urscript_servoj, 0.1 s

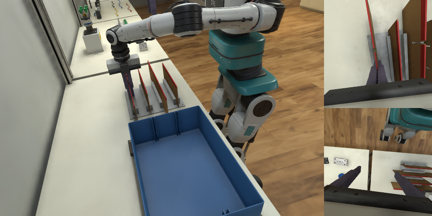R joints -31 138 57 105 132 -92 51, 385 -215 289, 0 0 -100, 0 100 0, 128. L joints 102 17 -114 67 -71 76 -41, 565 114 54, 0 0 -100, -100 -6 0, 3. Torso joints 380. Base. Camera 516 947 559, -7 -80 -59, -98 18 -12
servoj([-0.5377, 2.4040, 0.9918, 1.8324, 2.3004, -1.6019, 0.8846]) # right
rq_move(0) # right
servoj([1.7750, 0.2893, -1.9825, 1.1664, -1.2384, 1.3321, -0.7145]) # left
rq_move(250) # left
set_torso([0.380])
set_base([0.000, 0.000, 0.0000])

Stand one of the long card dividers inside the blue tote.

servoj([-0.5397, 2.4025, 0.9901, 1.8369, 2.2977, -1.5974, 0.8861]) # right
servoj([1.8193, 0.2883, -1.9865, 1.1664, -1.2051, 1.3588, -0.7226]) # left
rq_move(255) # left
set_torso([0.381])
